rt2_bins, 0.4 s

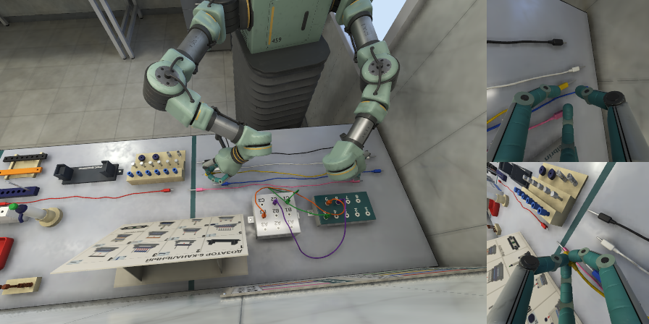R 452 -387 80, -13 -66 -74, 14 72 -67, 3, tips 0 -6 141, 11 3 143, -11 3 143. L 552 137 64, -19 68 -71, -19 68 71, 28, tips 0 22 147, 19 -11 146, -19 -11 146. Base. Camera 784 -354 777, -44 12 -89, 27 96 0

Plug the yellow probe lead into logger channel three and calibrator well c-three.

0 128 128 128 128 128 128 237 128 127 129 128 128 128 129 129 128 130 130 122 128 128 131 204 128 128 128 128 128 128 128 128 128 128 128 128
